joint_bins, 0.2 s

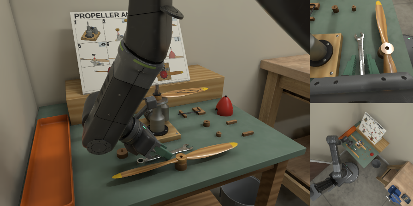R joints -48 66 83 -33 69 -23, 477 213 16, 5 -71 -71, -100 -6 0, 26. Torso joints 494. Base. Camera 17 411 396, 85 -32 -42, -35 -94 -1

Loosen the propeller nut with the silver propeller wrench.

128 128 128 128 128 128 0 128 128 128 128
